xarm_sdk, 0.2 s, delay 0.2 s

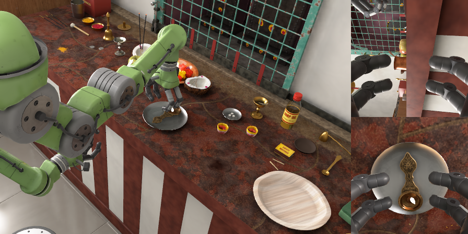R 623 -44 75, -7 1 -100, 6 100 0, 47, tips 18 -32 131, 18 31 130, -18 34 133, -18 -32 131. L 415 58 -14, 98 16 8, 8 1 -100, 45, tips 18 31 131, 18 -30 131, -18 -31 131, -18 30 131. Camera -97 -704 832, 60 49 -64, 69 -72 10
right.set_servo_cartesian([622.9, -44.1, 74.5, 179.9, -4.3, 176.7])
right.set_gripper_position(314)
right.move_thumb(18.4, -31.5, 130.7)
right.move_index(18.4, 31.0, 130.3)
right.move_middle(-18.4, 34.5, 133.0)
right.move_ring(-18.4, -31.8, 130.8)
left.set_servo_cartesian([415.1, 57.6, -14.4, -85.4, -0.3, -80.8])
left.set_gripper_position(304)
left.move_thumb(18.4, 30.7, 130.5)
left.move_index(18.4, -30.4, 131.2)
left.move_middle(-18.4, -30.6, 130.9)
left.move_ring(-18.4, 30.4, 130.8)

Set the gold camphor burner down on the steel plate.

right.set_servo_cartesian([580.4, -42.5, 118.6, 179.8, -0.7, 176.6])
right.move_index(18.4, 31.2, 130.4)
right.move_middle(-18.4, 32.2, 130.6)
right.move_ring(-18.4, -31.0, 130.4)
left.set_servo_cartesian([415.1, 57.9, -14.6, -85.5, -0.3, -80.8])
left.move_thumb(18.4, 30.9, 130.5)
left.move_index(18.4, -30.4, 131.1)
left.move_middle(-18.4, -30.7, 130.8)
left.move_ring(-18.4, 30.5, 130.7)
